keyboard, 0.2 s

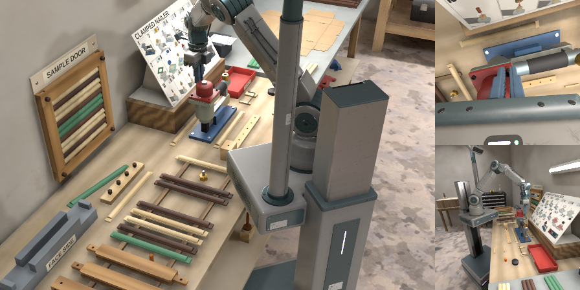R -72 971 1717, 0 100 0, 55 0 83, 6. Base. Camera 1179, 0 59 81, 100 1 0

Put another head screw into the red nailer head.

> f3 x6
